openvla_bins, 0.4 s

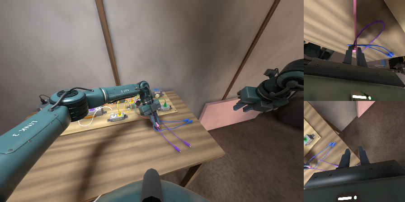R 381 31 432, 10 45 89, 97 17 -19, 26. L 24 122 561, 36 92 17, 77 -40 50, 14. Base. Head 0 38. Camera 506, 0 -79 -62

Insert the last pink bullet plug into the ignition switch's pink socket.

128 128 128 128 128 128 61 109 93 141 170 131 168 0 128 128 128 128 128
